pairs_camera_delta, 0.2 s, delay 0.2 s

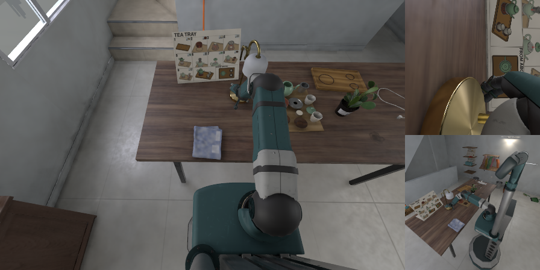R 241 -263 1111, 50 10 86, -57 -71 41, 96, tips 16 -24 117, 22 116 118, 4 115 120. Base. Head 0 60. Camera 848, 0 -50 -87

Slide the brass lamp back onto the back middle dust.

position x=+0 y=+1 z=+2 rotation rx=-0.2 ry=+0.0 rz=+0.0 thumb thumb_x=-3 thumb_y=-13 thumb_z=-12 index index_x=-1 index_y=+15 index_z=-12 middle middle_x=+0 middle_y=+14 middle_z=-12 | base forward=+0 left=+0 turn_left=+0.0
